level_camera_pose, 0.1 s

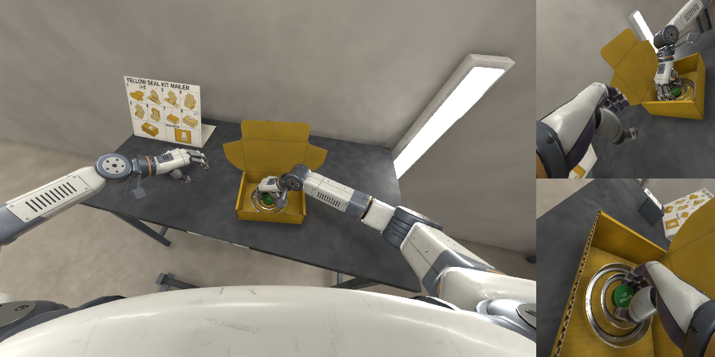R -1 668 382, 1 100 0, -91 0 42, 46, tips 15 15 124, 21 75 125, 4 77 125, -13 69 122, -27 71 109. L -239 485 379, 35 91 25, -74 42 -52, 46, tips 15 -16 125, 21 -77 125, 4 -77 125, -13 -78 121, -27 -80 109. Base. Head 0 54. Camera 687, 0 81 59, 100 0 0
R500667345501600500409500542046t500500500i500500500m500500500r500500500l500500500 L440621345535591525426542448046t500500500i500500500m500500500r500500500l500500500 B500500500 E500500

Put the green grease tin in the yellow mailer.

R500666345501600500409501542052t500497500i499504500m500504500r500505500l500505500 E501500
